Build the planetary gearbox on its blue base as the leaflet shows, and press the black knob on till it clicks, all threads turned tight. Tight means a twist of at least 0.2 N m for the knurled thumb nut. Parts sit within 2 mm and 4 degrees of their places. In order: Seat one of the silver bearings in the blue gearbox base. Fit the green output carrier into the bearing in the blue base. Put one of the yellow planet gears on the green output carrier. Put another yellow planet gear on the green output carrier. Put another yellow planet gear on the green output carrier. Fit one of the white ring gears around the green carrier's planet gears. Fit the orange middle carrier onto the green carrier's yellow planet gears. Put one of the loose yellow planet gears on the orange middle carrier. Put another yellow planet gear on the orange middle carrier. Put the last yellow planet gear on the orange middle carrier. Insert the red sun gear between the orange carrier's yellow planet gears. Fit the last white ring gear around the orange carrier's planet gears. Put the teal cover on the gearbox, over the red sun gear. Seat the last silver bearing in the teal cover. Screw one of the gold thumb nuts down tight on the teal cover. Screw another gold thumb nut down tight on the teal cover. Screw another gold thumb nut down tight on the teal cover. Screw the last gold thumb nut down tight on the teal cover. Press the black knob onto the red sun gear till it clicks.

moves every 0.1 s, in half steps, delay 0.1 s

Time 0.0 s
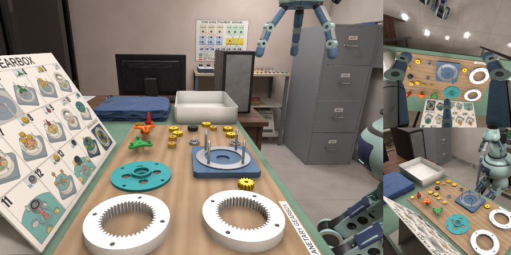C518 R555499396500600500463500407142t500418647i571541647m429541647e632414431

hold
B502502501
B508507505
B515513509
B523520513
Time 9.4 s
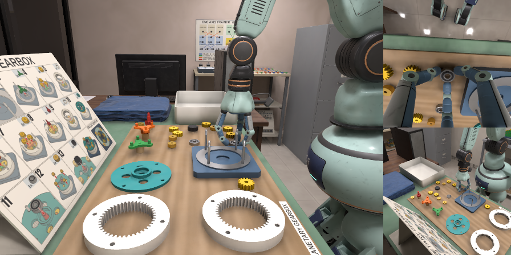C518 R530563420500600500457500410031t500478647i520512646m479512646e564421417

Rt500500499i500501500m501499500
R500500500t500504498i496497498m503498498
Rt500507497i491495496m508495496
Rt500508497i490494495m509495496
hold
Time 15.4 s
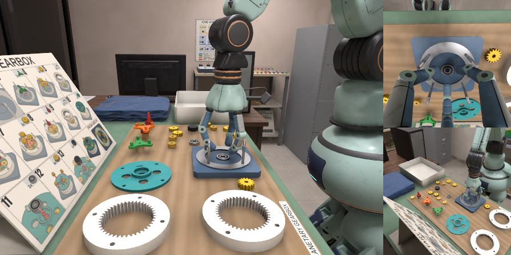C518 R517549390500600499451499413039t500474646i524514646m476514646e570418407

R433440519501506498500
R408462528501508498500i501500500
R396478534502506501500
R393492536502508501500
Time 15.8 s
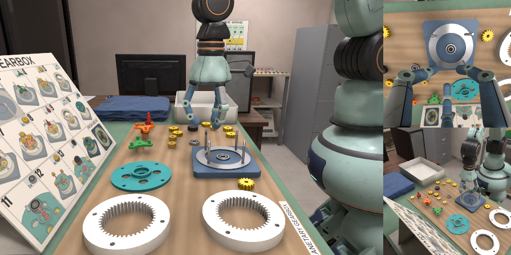C518 R505538393500600500448500414042t500471646i525515647m475514646e568419408

R394502534500508500500
R392512533500508500500
R394522534501508503500
R402538532501508503500
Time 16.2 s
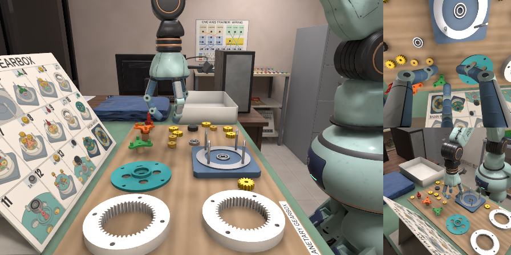C518 R482538401501600500444500417042t500471646i525515647m475515646e553428409

R415550528501508503500
R442556519501506503500
R473552508501504503500
R492532503
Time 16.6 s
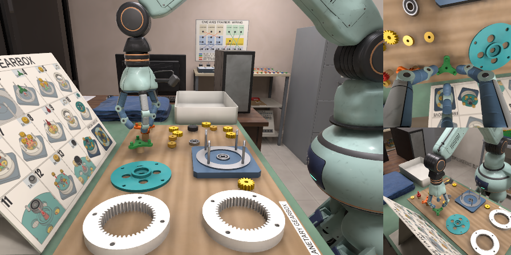C518 R464547407501600500439500421042t500471646i525515647m475515646e539441411

hold
hold
hold
R500508500
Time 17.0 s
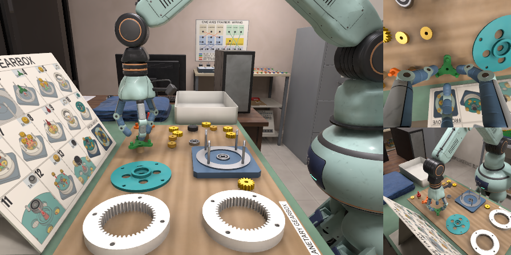C518 R463551407500600500438500421042t500471646i525515647m475515646e537443411

R500518500500502500500
R502522501
R502522501
R500522500
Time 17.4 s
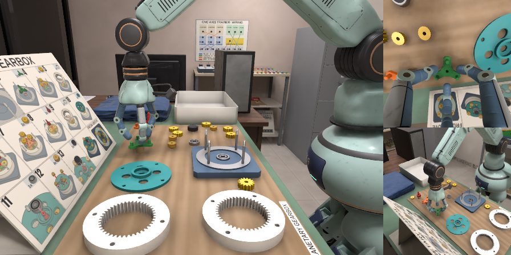C518 R463555407500600500438500422042t500471646i525515647m475515646e536445411

R500522500t500504500i496498500m504498500
R500516500
R500510500t500504500i496498500
Rt500501500m501499500
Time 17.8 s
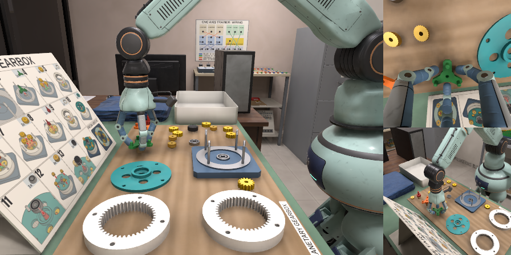C518 R463559407500600500438500422037t500474646i523513647m477513646e534447411

Rt500504499i494496498m505497498
R500500500t500501500i498499500m501499500
Rt500504499i494497498m506497498
Rt500503501i501501501m502499501
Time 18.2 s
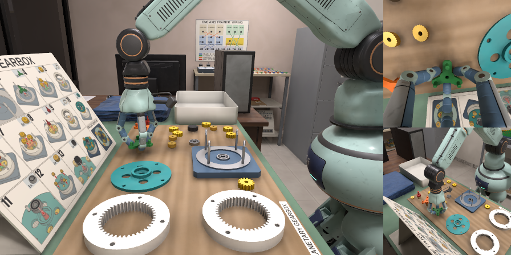C518 R463559407500600500438500422029t500477646i519511646m481511645e534447411

hold
Rt500499500i500499500m499500500
Rt500503498i494496497m505497497
Rt500506497i490494496m508495496
Rt500503499i495497498m504498499
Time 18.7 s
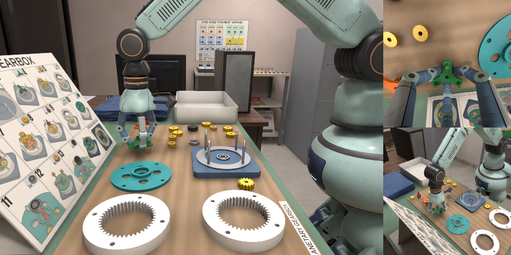C518 R463559407500600500438500422027t500478646i519510646m482511646e534447411

Rt500504499i494497498m505497499
Rt500505498i493496497m506497497
Rm507496497
hold
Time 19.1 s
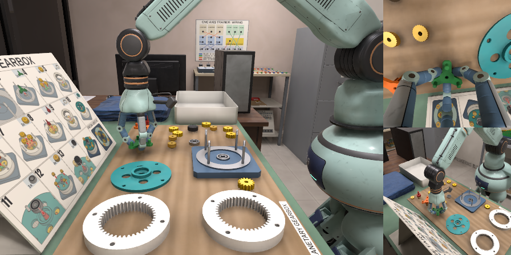C518 R463559407500600500438500422025t500479646i517510646m482510646e534447411

Ri492496497
R500498500
R500492500
R500484500
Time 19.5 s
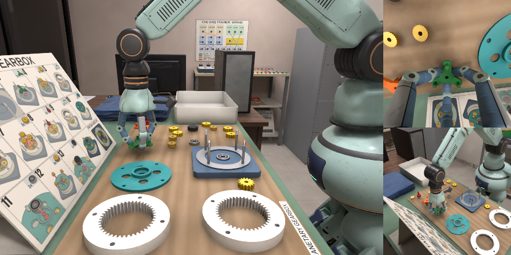C518 R463559407500600500438500422025t500480646i517510646m482510646e534447411

R500480500
R500478500
R500470500500502500500
R505460498500504500500
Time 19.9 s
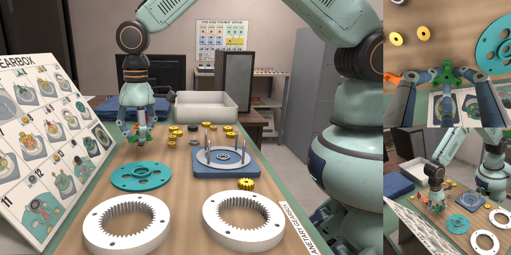C518 R463555407500600500438500422025t500479646i517510646m482510646e535445411

R524442492500508500500
R547428484500512500500
R571430476500514500500i492494496m508496496
R587450471499514497500t500507497i491494495m509496495
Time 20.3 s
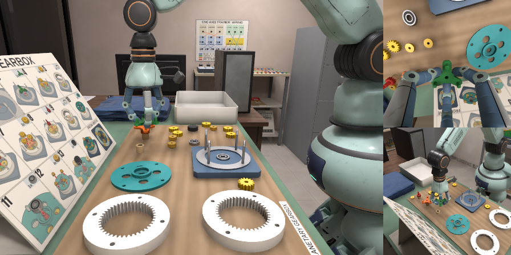C518 R470541405499600500432499426025t500479646i517510646m482510646e543436410

R596466467499516497500t500508497i490493495m511495495
R600480465501518498500t500508496i489493494
R605494465501518498500
R607506464499518497500
